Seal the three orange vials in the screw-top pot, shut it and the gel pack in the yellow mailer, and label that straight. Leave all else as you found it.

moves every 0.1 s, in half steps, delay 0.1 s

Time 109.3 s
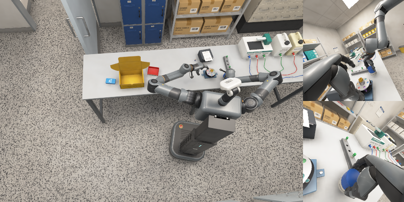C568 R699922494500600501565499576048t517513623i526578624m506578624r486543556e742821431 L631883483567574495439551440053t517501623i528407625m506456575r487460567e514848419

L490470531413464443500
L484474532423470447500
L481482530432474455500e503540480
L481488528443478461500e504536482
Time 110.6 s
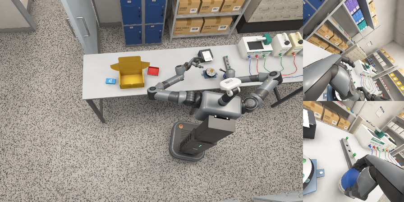C568 R699922494500600501565499576048t517513623i526578624m506578624r486543556e742821431 L625872495599500486486486402053t517501623i528407625m506456575r487460567e515860412

L503502501
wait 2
R501506497 L501504502t500499500i500501500
R501486497 L501526502t500498500
R495466498498498501500 L501552502
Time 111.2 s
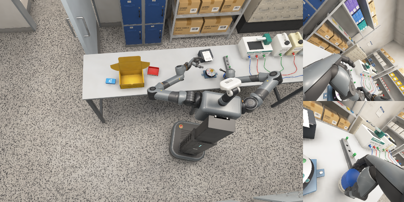C568 R699922494500600500565500576049t517513623i526578625m506578624r486543556e743821431 L625873495599500486486486402053t517501623i528407625m506456575r487460567e515862412

R472452500500490500500 L499574498500502500500t500499500
R446452499499482496500 L499586496
R427454497498474494500e471474519 L497592497
R414458498497468497500e465472521 L496590500
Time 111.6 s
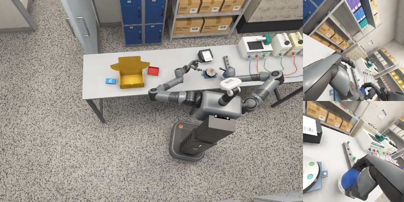C568 R692912494502600499558500582049t516513623i526578625m506578625r486543556e740815432 L625889495599500485485486402051t517499623i528408625m506456575r487460567e519871411

R410458499497466497500e463474522 L498578501
R411458497497466497500e463474520 L500558500
R413456496499468496500 L501530497501500502500
R415456495499468496500 L501510497
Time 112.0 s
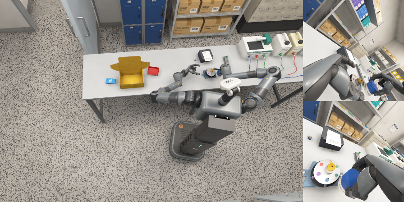C568 R675905493504600498538500592049t516513623i526578625m506578625r486543556e734811435 L625903496599499485486486402051t517499623i528408625m506456575r487460567e522876411

R412454494500470500500
R412458494501470502500e462478514
R419470496501470504500e466482512
R431482498501472508500
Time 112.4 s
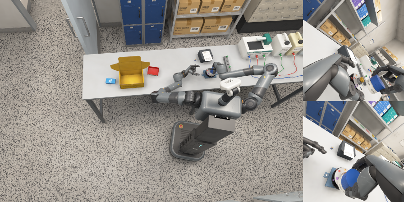C568 R654894492506600499513500599049t516513623i526578625m506578625r486543556e724806439 L625905496599500485486486402051t517499623i528408625m506456575r487460567e522877411

R450488503500476511500 L500500500
R472492506499476509500
R489496504500448506500
R497500499499416503500e545500473
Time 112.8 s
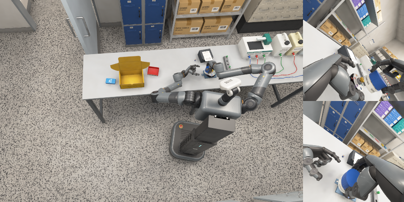C568 R644892493501600500497500600049t516513623i526578625m506578625r486543556e724806440 L625905496599500486486486402051t517499623i528408625m506456575r487460567e522877411

R503500497498404501500
R502498499501404502500e504460475
R500500500501422502500
R499496503501446502500
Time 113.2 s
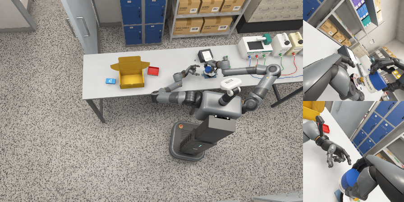C568 R644893492501600499430501572049t516513623i526578625m506578625r486543556e728800434 L625905496599500485486486402051t517499623i528408625m506456575r487460567e522877411

R501496504501460502500e470468498
R501498504503462501500e507514506
R502502499502460499500e539562513
R504502500499450498500e554602519
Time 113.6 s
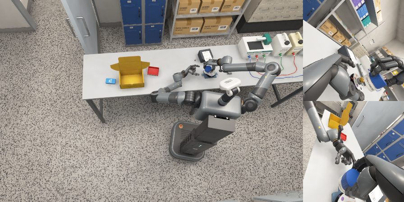C568 R643892493500600500413500550049t516513623i526578625m506578625r486543556e725798434 L625905496599500486486486402051t517499623i528408625m506456575r487460567e522877411

R504500500499436498500e543628525
R503500501500424500500e518616525
R500500500500412500500
R497498499500402500500
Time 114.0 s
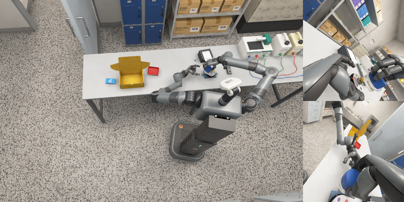C568 R644892493500600500400500498049t516513623i526578625m506578625r486543556e732825441 L625905496599501486486486402051t517499623i528408625m506456575r487460567e522877411

R497498499500396500500
R498500501500396500500e414532545
R498500501502396499500
R498498501502402499500e404498533
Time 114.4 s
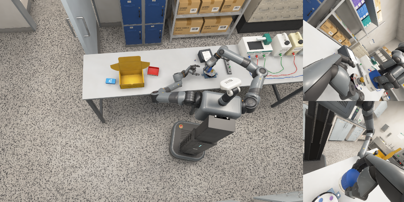C568 R644892493499600500429499430049t516513623i526578625m506578625r486543556e716834450 L625905496599500486486486402051t517499623i528408625m506456575r487460567e522877411

R498498501501438497500
R498498501
hold
hold
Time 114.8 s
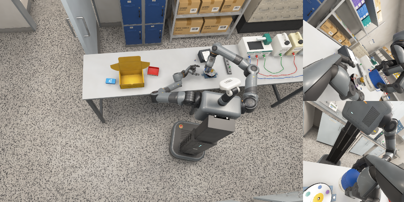C568 R643892493499600500459499409049t516513623i526578625m506578625r486543556e708833452 L625905496599500486486486402051t517499623i528408625m506456575r487460567e522877411

hold
hold
L496500500
R498500501
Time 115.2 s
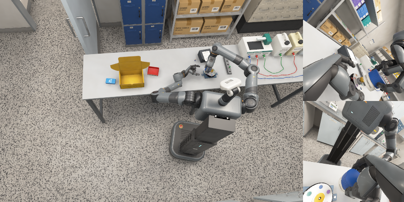C568 R644892493500600500459500409049t516513623i526578625m506578625r486543556e708833452 L625905496599500485486486402051t517499623i528408625m506456575r487460567e522877411

hold
L500498500
hold
hold
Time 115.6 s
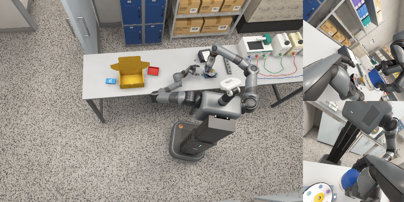C568 R644892493500600500459500409049t516513623i526578625m506578625r486543556e707833452 L625905496599500486486486402051t517499623i528408625m506456575r487460567e521877411

L524496495
L548492493
L563488492
L567486492
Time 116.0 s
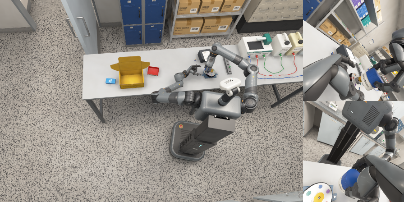C568 R643892493500600500459500409049t516513623i526578625m506578625r486543556e707833452 L631903495599500485486486402051t517499623i528408625m506456575r487460567e524881412

L561488492
L550490492
L528494494
R499498498
